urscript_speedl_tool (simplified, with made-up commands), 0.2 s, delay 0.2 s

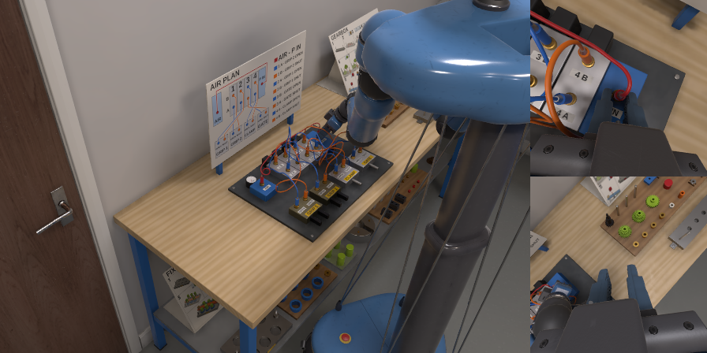R 500 914 1675, -9 82 56, 98 -2 19, 24. L 248 1207 1632, -49 84 24, 43 -1 90, 20. Base. Camera 1279, 1 66 75, 100 -2 0

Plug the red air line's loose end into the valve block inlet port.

right: speedl(in_tool([0.000, 0.000, 0.000, 0.00, 0.00, 0.00]), a=5)
right: rq_move(189)
left: speedl(in_tool([0.007, 0.006, -0.093, 0.00, 0.00, 0.00]), a=5)
left: rq_move(189)
set_base([0.000, 0.000, 0.00])
